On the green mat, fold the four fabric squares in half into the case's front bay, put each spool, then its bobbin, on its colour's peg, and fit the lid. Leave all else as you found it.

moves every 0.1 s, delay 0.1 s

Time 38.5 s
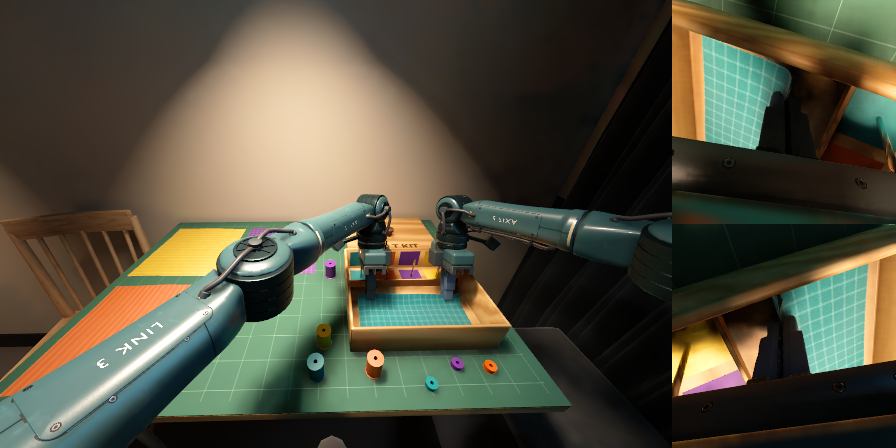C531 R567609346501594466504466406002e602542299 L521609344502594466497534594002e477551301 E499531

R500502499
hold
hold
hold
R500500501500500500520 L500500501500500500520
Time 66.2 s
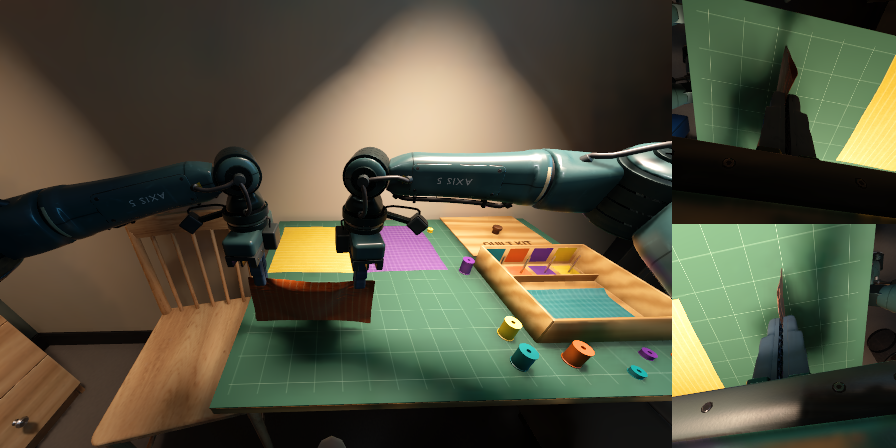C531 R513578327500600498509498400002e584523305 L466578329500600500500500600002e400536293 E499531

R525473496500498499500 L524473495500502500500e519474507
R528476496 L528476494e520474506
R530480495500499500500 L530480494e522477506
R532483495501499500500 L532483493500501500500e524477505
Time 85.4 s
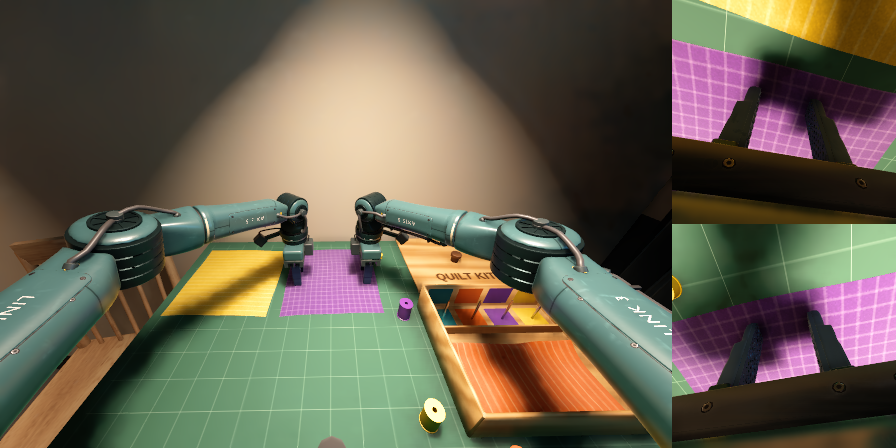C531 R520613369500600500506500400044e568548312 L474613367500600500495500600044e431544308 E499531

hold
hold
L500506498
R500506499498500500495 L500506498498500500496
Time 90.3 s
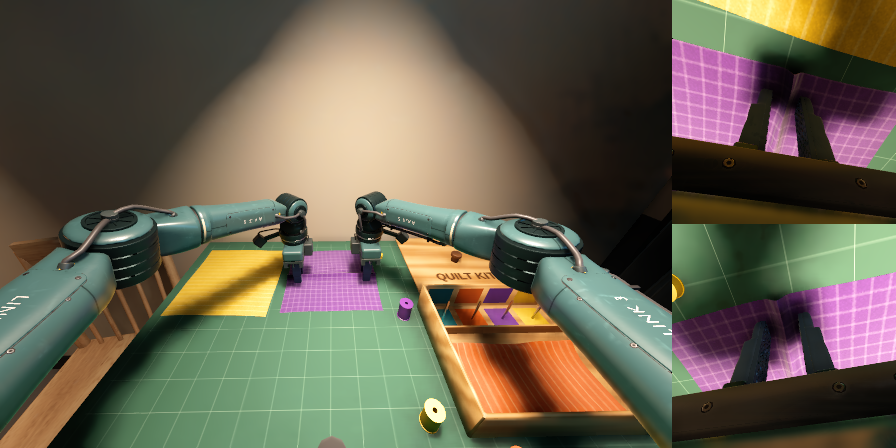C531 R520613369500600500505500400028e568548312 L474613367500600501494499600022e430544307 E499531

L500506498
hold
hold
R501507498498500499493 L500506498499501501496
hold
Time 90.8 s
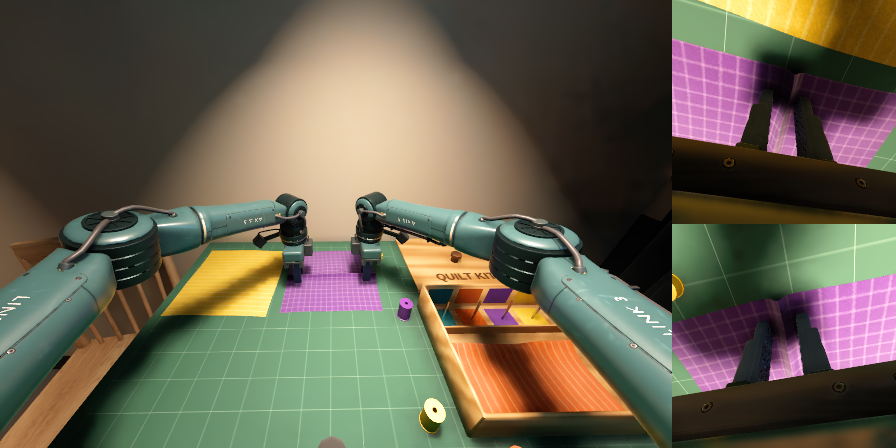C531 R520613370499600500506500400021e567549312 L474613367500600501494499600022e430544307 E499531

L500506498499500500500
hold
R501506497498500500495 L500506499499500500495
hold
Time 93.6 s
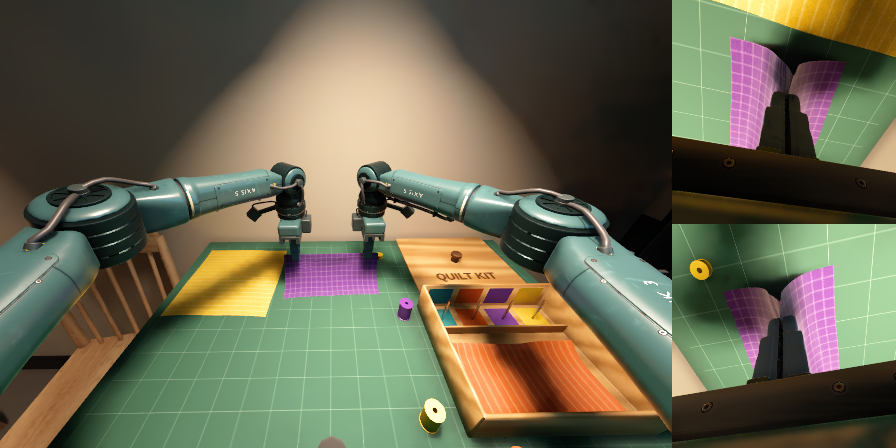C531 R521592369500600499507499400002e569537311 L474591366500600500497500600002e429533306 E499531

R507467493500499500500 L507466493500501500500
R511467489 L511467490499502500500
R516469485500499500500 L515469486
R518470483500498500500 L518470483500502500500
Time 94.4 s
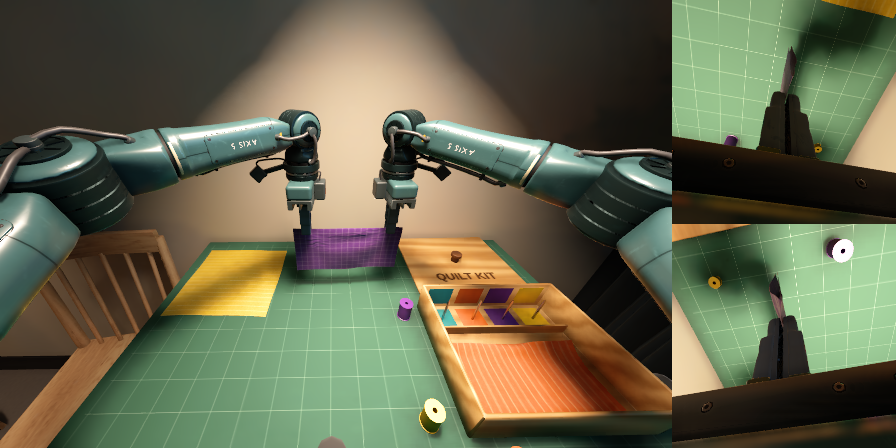C531 R533567357500600500510500401002e588525304 L487567355500600500502500600002e432519304 E499531

R527488473499499500500 L527488473
R528492472499499500500 L528492473499502500500
R529496471 L528496473499502500500
R529499471500499500500 L528499472
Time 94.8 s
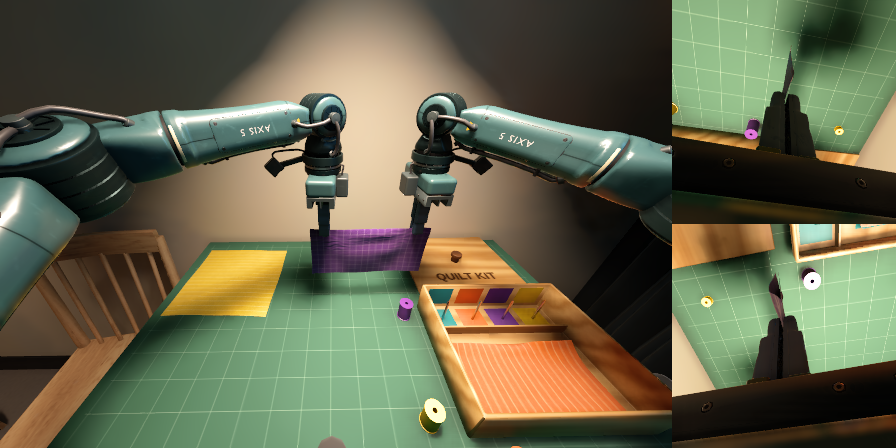C531 R543563347500600500512500401002e599525299 L497562345500600500504500600002e435517303 E499531

R528500471 L528500472500502500500
R528500472499498499500 L528500472
R527500473 L528500474
R526500474 L527500475500501500500
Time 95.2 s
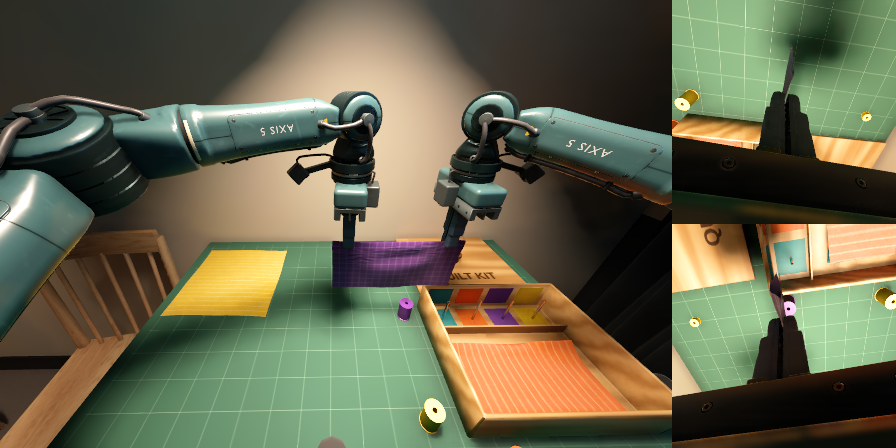C531 R555562335500600500513500401002e612526289 L508562334500600500506500600002e440515303 E499531

R525500475500499500500 L525500476500502500500
R524500476 L523500477
R521500479 L520500479500501499500
R518500482 L518499482500501499500
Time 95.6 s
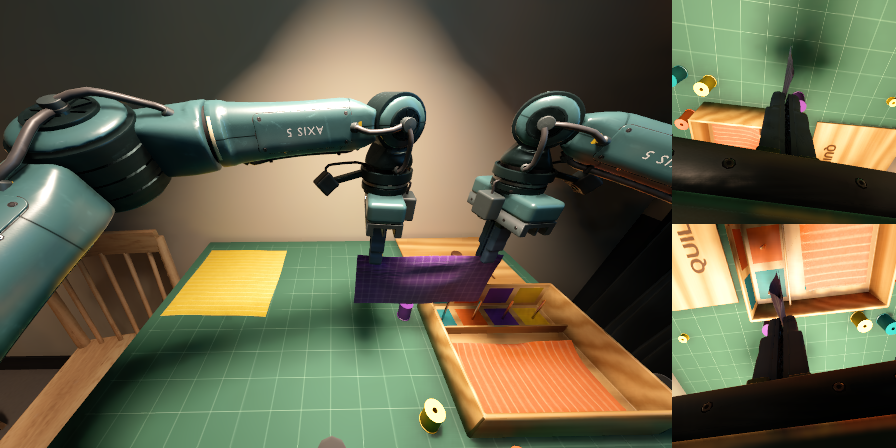C531 R566562325500600500515500401002e621529279 L519562324499600500508500600002e447513302 E499531

R515500485 L515500486
R513500487 L513500488
R509499491 L509500492
R505499495 L505500495
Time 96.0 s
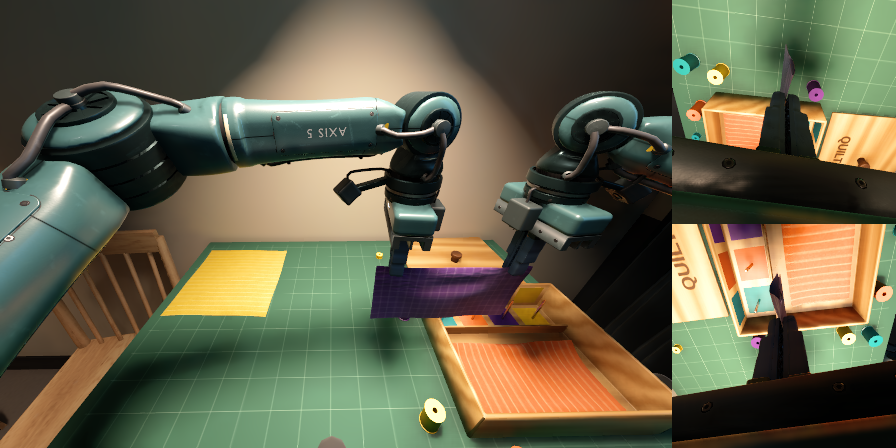C531 R572563318500600500515500401002e626531271 L526562317500600500509500600002e452512301 E499531

R502500498 L502500498
R501501499500499500500
hold
hold
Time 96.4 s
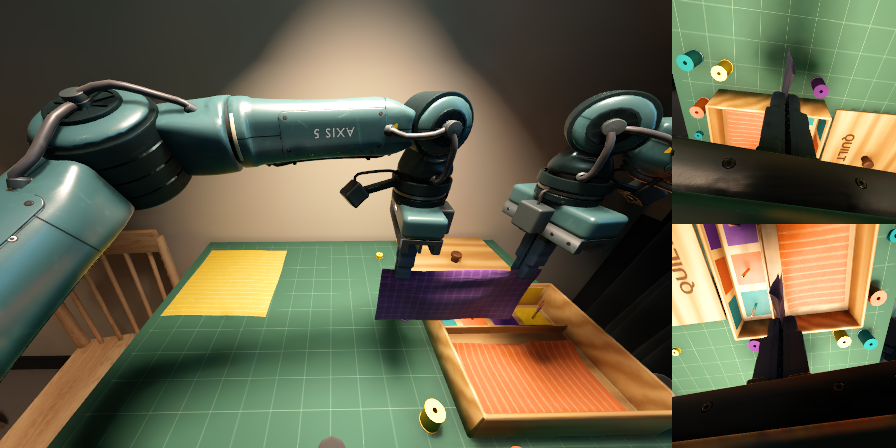C531 R574562317500600500515500401002e628531270 L527562316500600500509500600002e453512301 E499531

hold
B499499500
B496494500
B491487500
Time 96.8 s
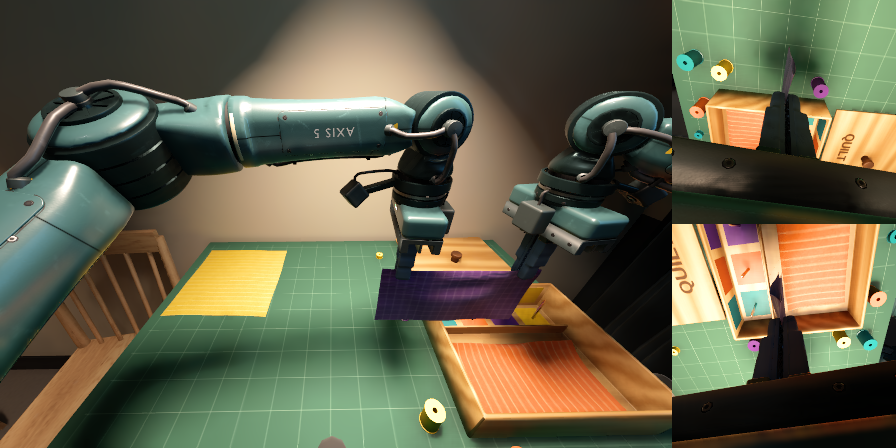C531 R574562317500600500516500401002e628532269 L527562316500600500509500600002e454512301 E499531

B486480500
L501500499500501501500 B482475500
B478470500
B476467501
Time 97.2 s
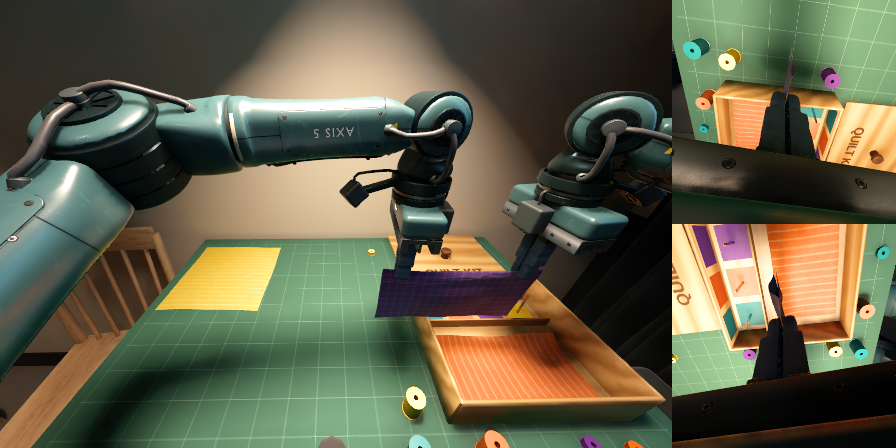C531 R574562317500600500516500401002e628532270 L527562316500600500509500600002e454512301 E499531

B475464501
B474463500
B474464500
B476467500
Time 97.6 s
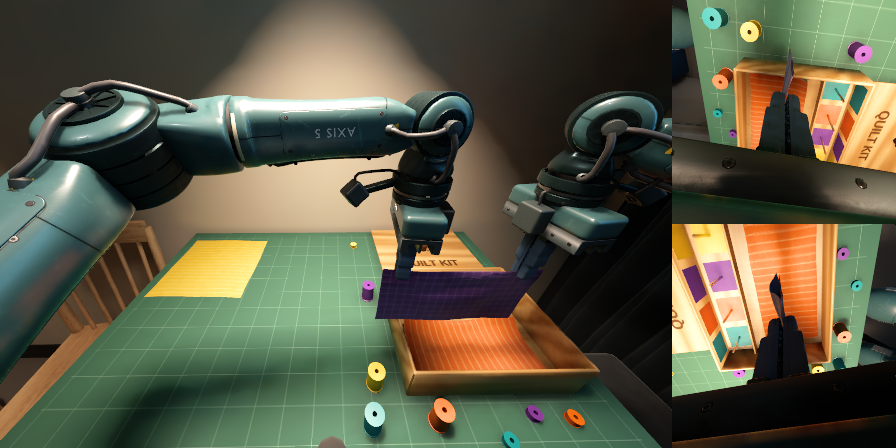C531 R574562317500600500516500401002e628532270 L527562316500600500509500600002e454512301 E499531

B479471500
B482475500
B486480500
B490486500
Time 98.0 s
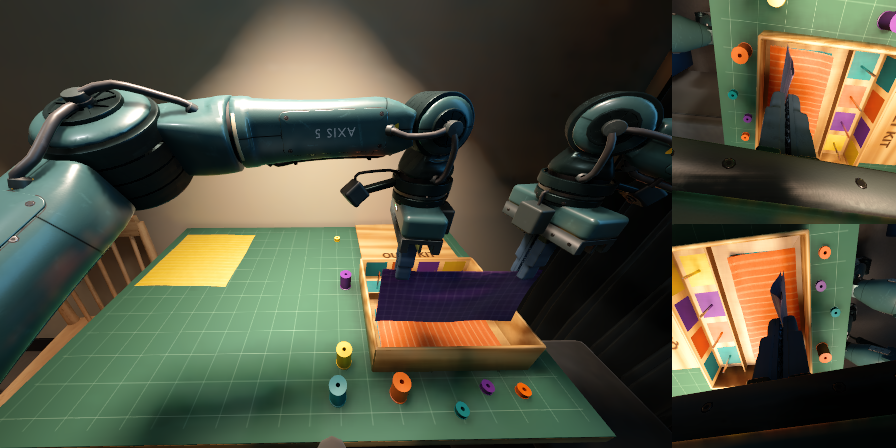C531 R574563317500600500516500401002e628532269 L527562316500600500509500600002e454512301 E499531

B495493500
hold
hold
L500500500
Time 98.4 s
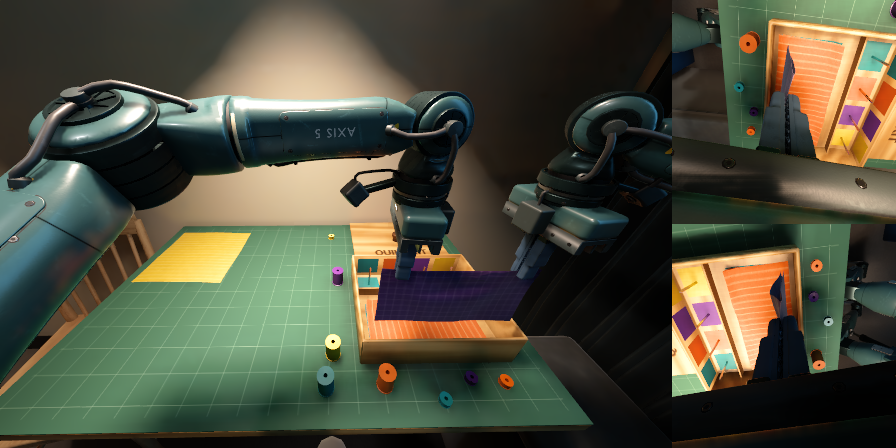C531 R574562317500600500516500401002e627532270 L527562316500600500509500600002e454512301 E499531

hold
hold
hold
hold
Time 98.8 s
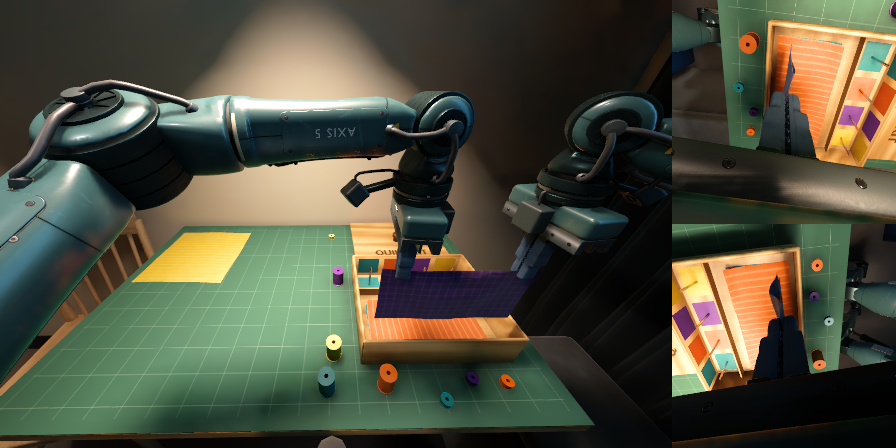C531 R574562317500600500516500401002e628532270 L527562316500600500509500600002e454512301 E499531

hold
hold
hold
hold
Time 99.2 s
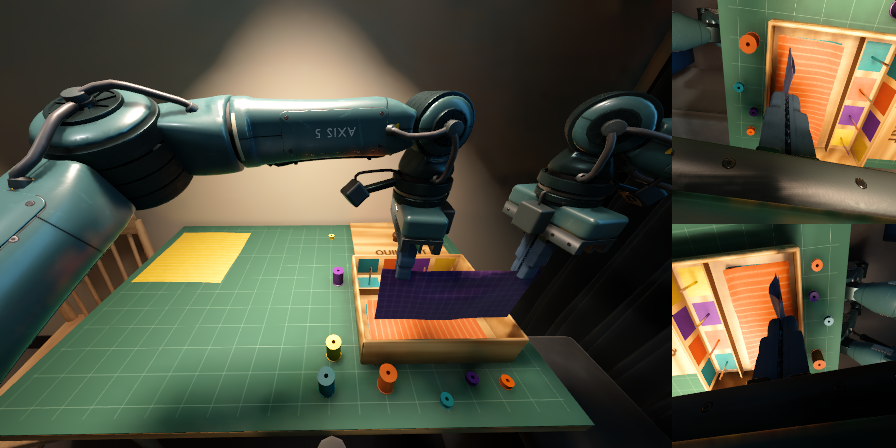C531 R574562317500600500516500401002e628532270 L527562316500600500509500600002e454512301 E499531

hold
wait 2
R500504499 L500504499
R500508499 L500509499
R500514498 L500514498
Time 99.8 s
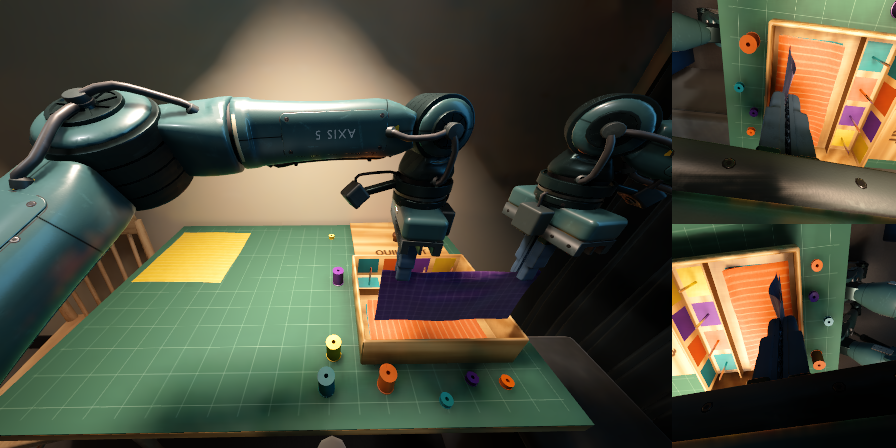C531 R574564317500600500516500401002e628532270 L528563316500600500509500600002e454512301 E499531

R499518498 L500518497
R499523497 L500523496
R500525497 L500526495
R500525496 L500525496
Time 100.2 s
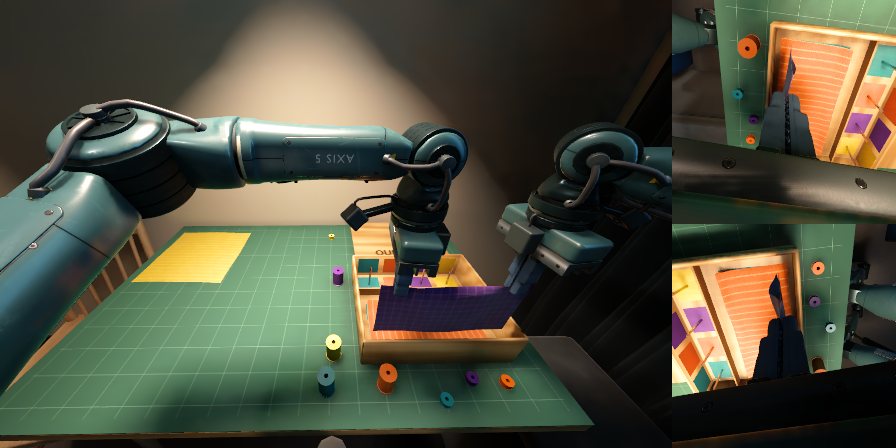C531 R574573315500600499516500401002e629535268 L528573314500600500509500600002e453516303 E499531

R500522498 L500522497
R500518500 L500519499
R500515501500501500500 L500516501500499499500
R500512502499502500500 L500512502499499499500
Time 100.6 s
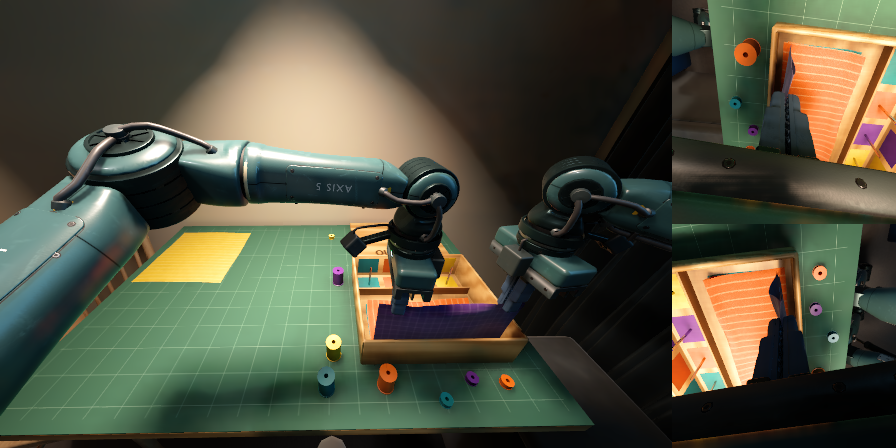C531 R574580315500600499515500401002e630537267 L528580314500600500509500600002e453519304 E499531

R500511503 L500510504498498500500
R500510506498501500500 L500510506
R500509508498502499500 L500509508498498500500
R500508510497503499500 L500509510497498500500
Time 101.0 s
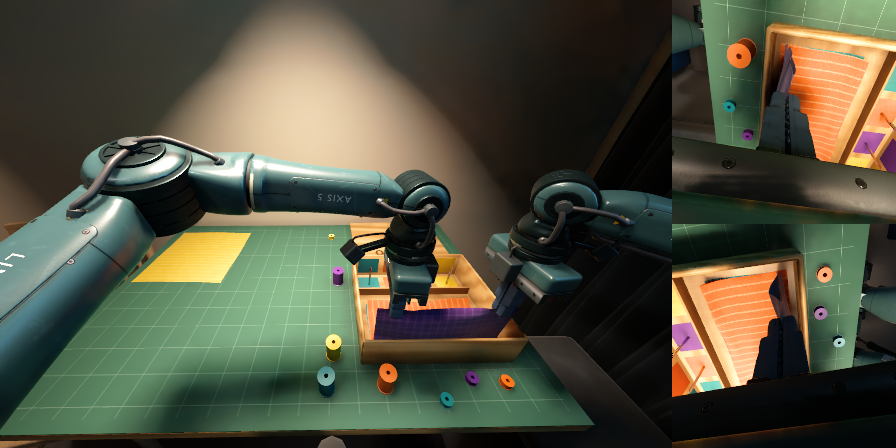C531 R574585317500600497513497401002e629539269 L527585316500600497506503600002e453523305 E499531

R500508511497503500500 L499508511497497500500
R500509512497502500500 L500509511497497500500
R500510512497502500500 L500510512497497500500
R499511513496503500500 L500511513496498500500
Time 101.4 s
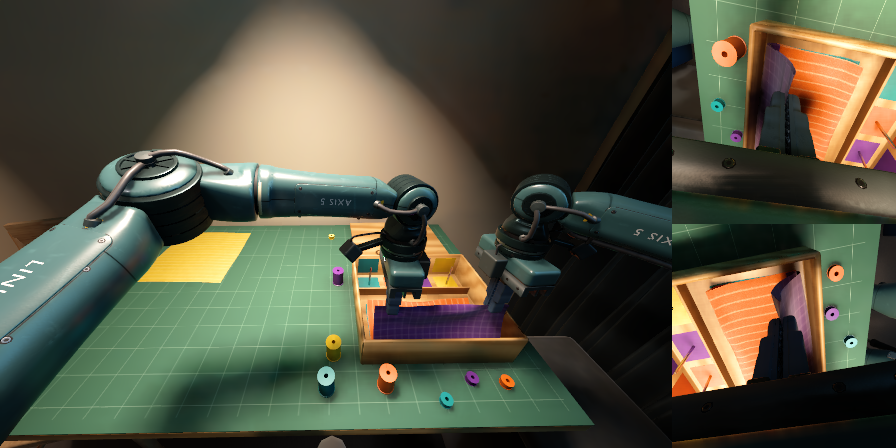C531 R573589322500600492509492401002e627539273 L527589321500600492502508600002e455527306 E499531

R500512514495503500500 L500511514495498500500
R500512514495502499500 L500512514495498500500
R500513514496502499500e490500515 L499514514496498500500
R500515516496502499500 L499516515496498500500
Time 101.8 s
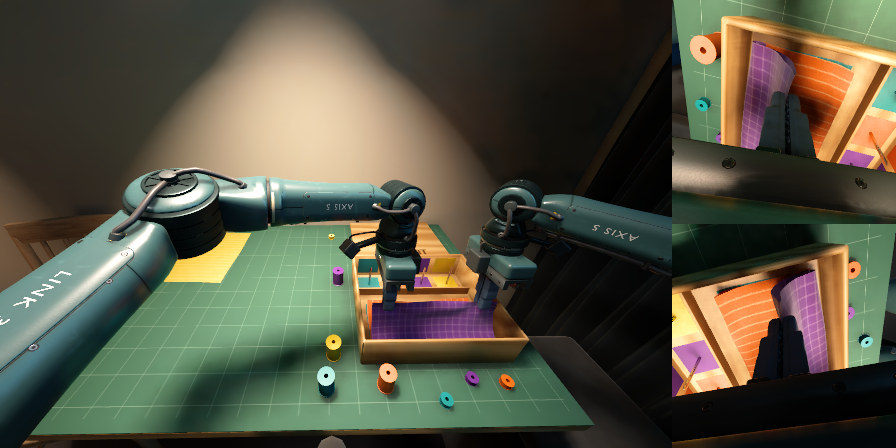C531 R573593327501599486506486401002e624540278 L527593326501599486499514599002e456531307 E499531

R500517518496501500500 L500517517495499500500
R500519518495501500500 L500519519495499501500
R500520519495501500500 L500520520495499501500
R499518517496500500500 L500518518496499500500
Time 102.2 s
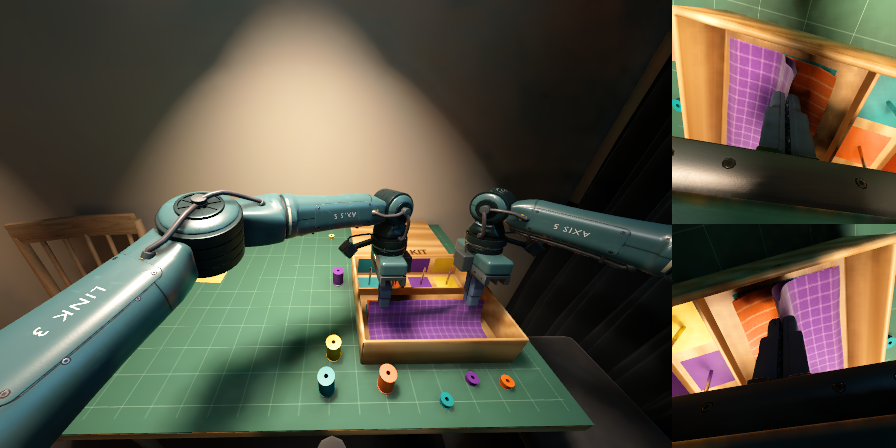C531 R573600335501598479503479402002e618542285 L527600333500598479497521598002e461538307 E499531

R499516515497500500500 L500515515497500500500
R500512512497500500500 L500512512498500500500
R500510510 L500510510498500500500
R500508507498500500500 L500508508498500500500
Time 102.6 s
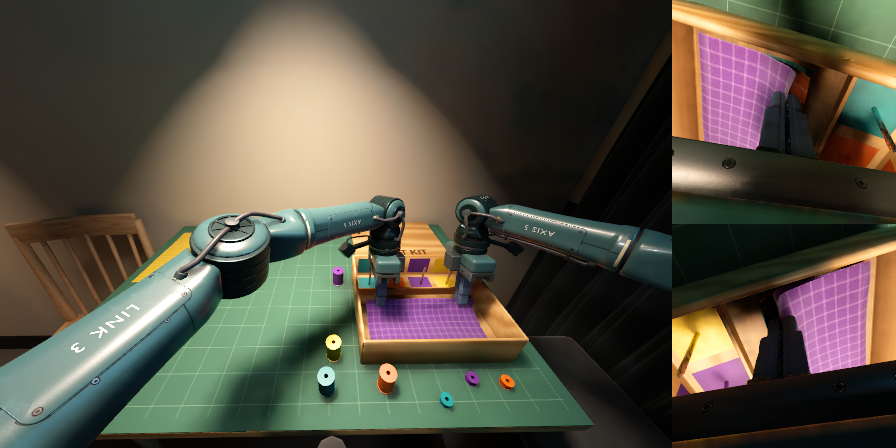C531 R573607341500597474503474404002e612545292 L527607340501597474497526597002e471545304 E499531

R500506506 L500506506
L500504503499500500500
hold
hold
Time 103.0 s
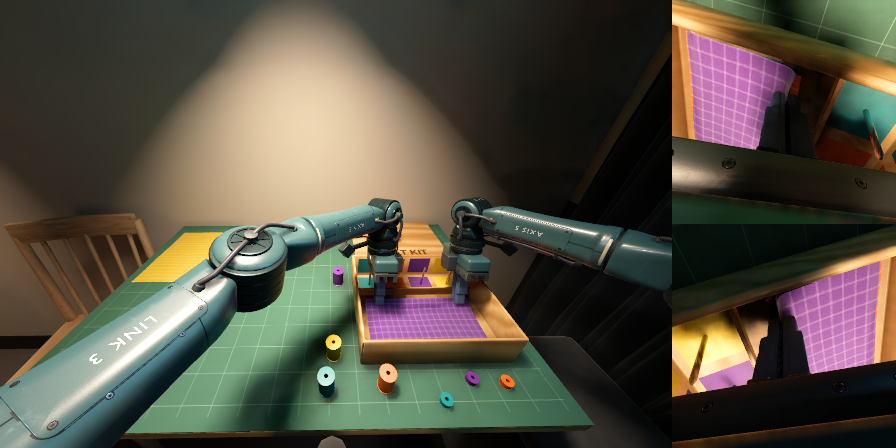C531 R573609343501596473503473404002e610546293 L527609341501596472497528596002e474547303 E499531

R500500500 L500499500
hold
hold
R500500500500500500518 L500500500500500500518
R500500501 L500500501501500500500
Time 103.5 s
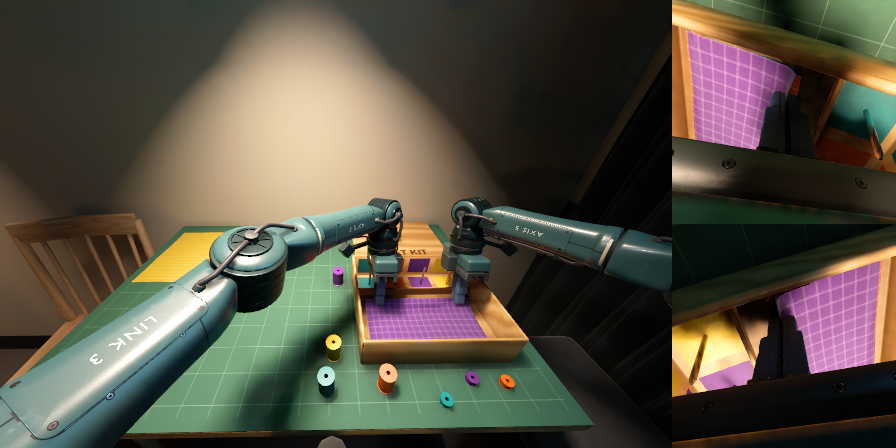C531 R573609343501596473503473404002e610546293 L527608341501596472497528596002e474547303 E499531

R500499503502500500500 L500500502503500500500
R500499504504500500500 L500499504504500500500
R500497504506500500500 L500498504505500500500
R500496504506500500500 L500496504506500500500
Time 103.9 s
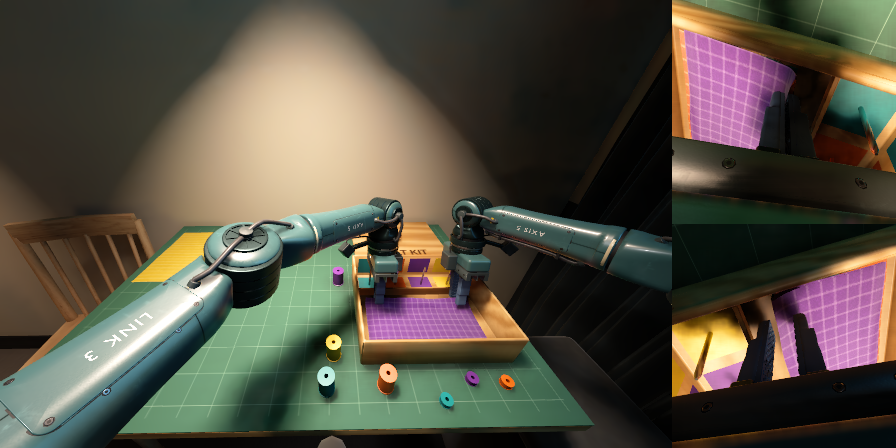C531 R573608344501597477503477403020e611546293 L527608343501597477497523597003e473546303 E499531

R500495504505500500500 L499494504506500500500
R500493504505500500500 L500493504505500500500
R500491503505500500500 L500492503504500500500
R500488502505500500504 L500489502504500500504
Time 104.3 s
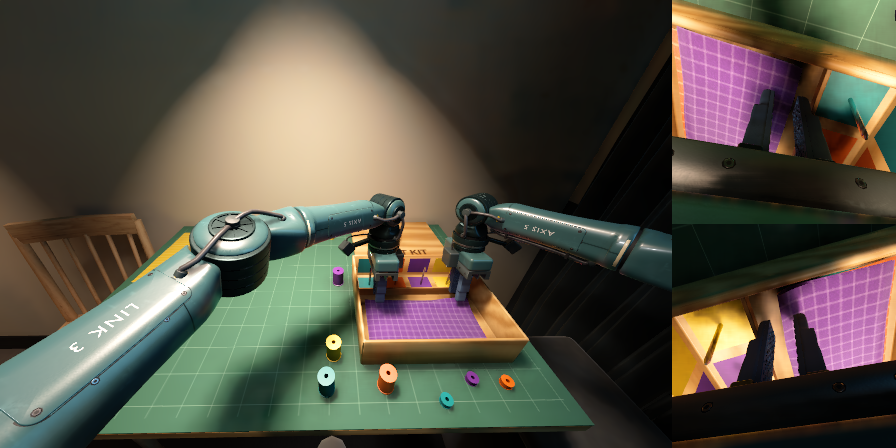C531 R573605346500599485503485401020e613544291 L527605344500599485497515599020e469542305 E499531

R500485500505500500500 L500485500505500500500
R500482499506500500507 L500481499506500500506
R500479499506500500500 L500479499506500500500
R500478499505500500504 L500478499505500500504
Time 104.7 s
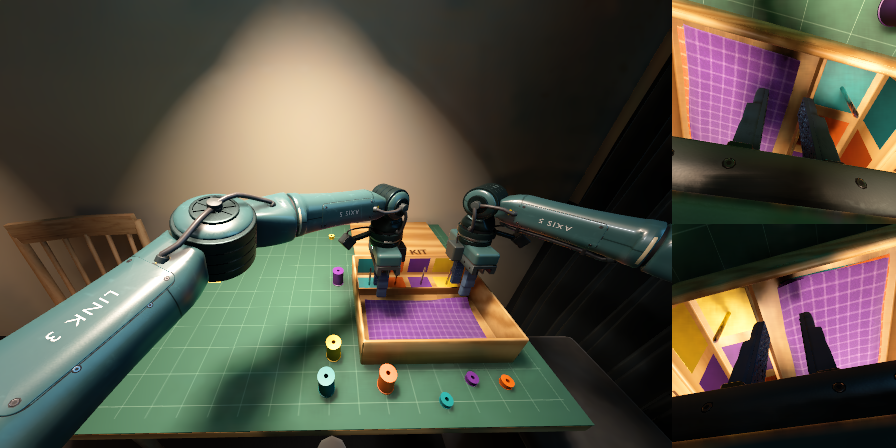C531 R573598345500600493503493400030e616542288 L527598344500600493497507600030e465536306 E499531

R500480498504500500500 L500480498504500500500
R500482497503500500504 L500481497503500500504
R500483496 L500482496502500500500
R500482496501500500503 L500483496502500500503
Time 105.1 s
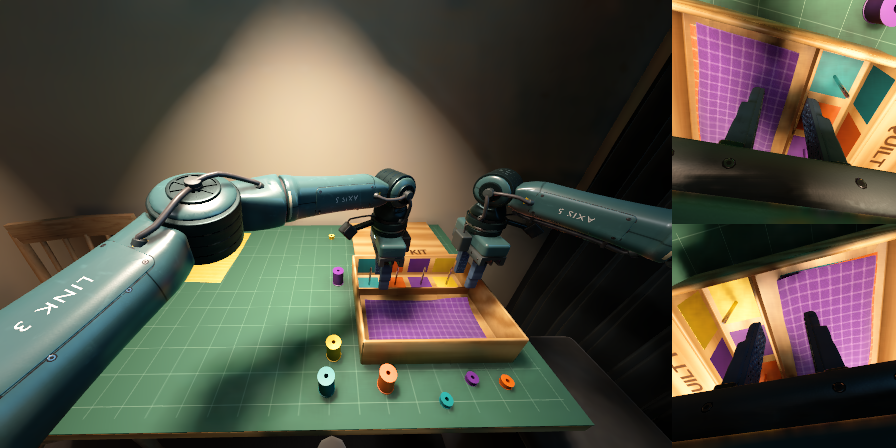C531 R573590344500600498503498400038e618539285 L527590343500600498497502600038e462530305 E499531

R500484495501500500500 L500484495
R500485494502500500503e504492494 L500485494501500500503
R500485493 L500485493
R500487493 L500487493
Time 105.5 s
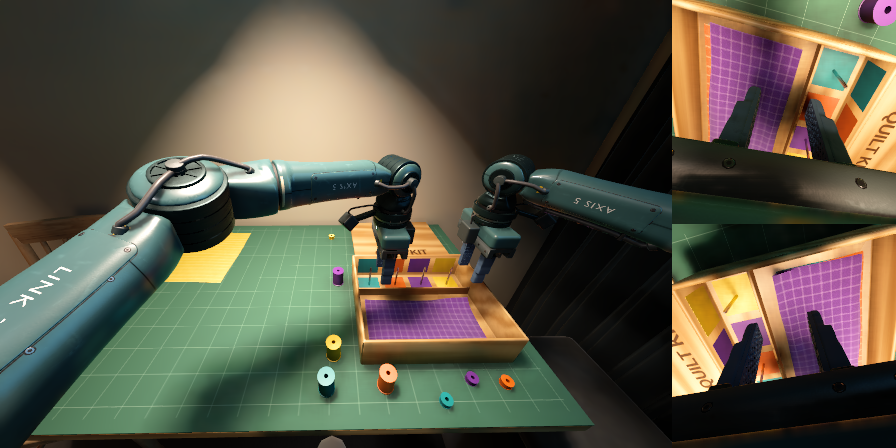C531 R573584342500600500503500400044e620536283 L527584340500600500497500600044e460526305 E499531

R500492495 L500492495
hold
L500500500
hold
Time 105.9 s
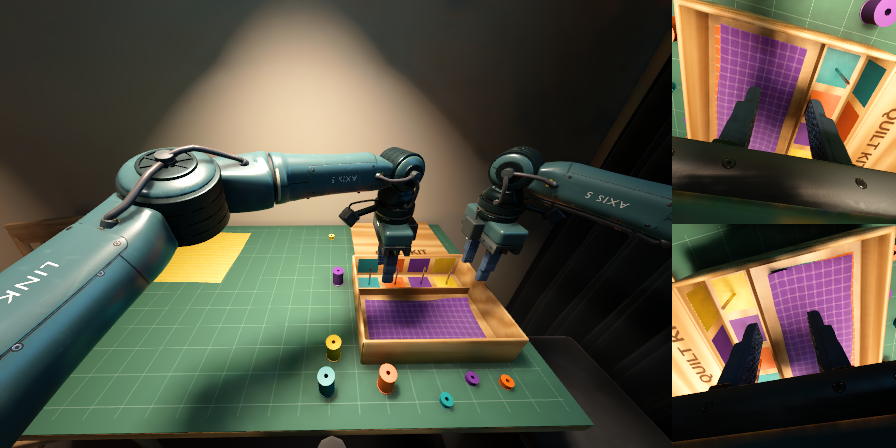C531 R573582340500600500503500400044e620536282 L527582339500600500497500600044e460525305 E499531

hold
B501502500
B502505500
L500500500 B502509500
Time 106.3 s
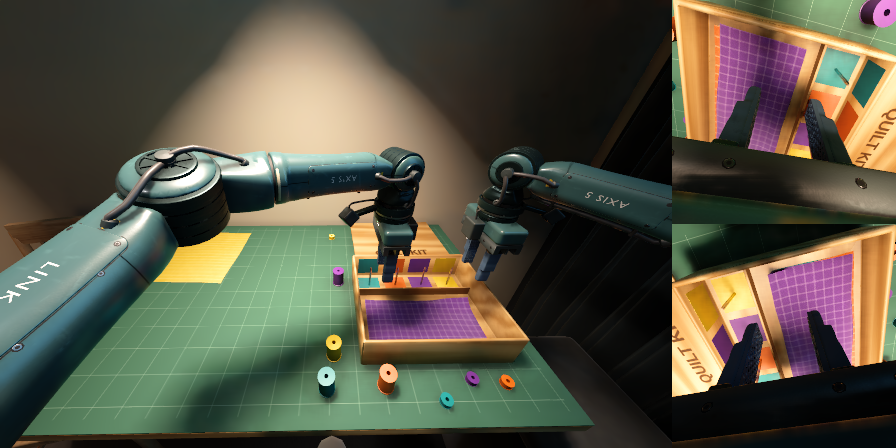C531 R573582341500600500503500400044e620536282 L527582339500600500497500600044e460525305 E499531

B503512500
B504515500
B505519500
B506522500
